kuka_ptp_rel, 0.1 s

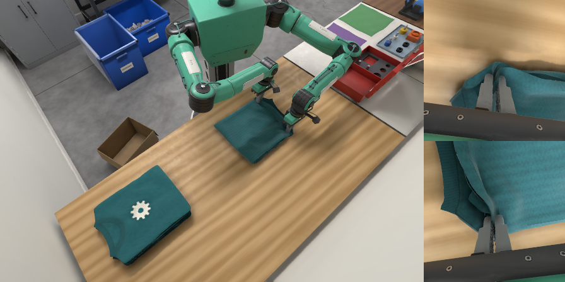R joints 91 3 -101 115 -93 88 91, 361 69 868, 5 -13 -99, 37 -92 14, 4. L joints 71 40 -80 106 77 -85 -94, 564 147 838, 4 -12 -99, 37 -92 12, 6. Torso joints 578. Base. Camera 1127 -356 1900, -51 10 -86, 30 95 -7

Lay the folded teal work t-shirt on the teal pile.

R: GRIP(0.0)
L: PTP_REL {A1 0.15, A2 0.03, A3 0.10, A4 0.04, A5 0.17, A6 -0.16, A7 -0.01}
L: GRIP(5.4)
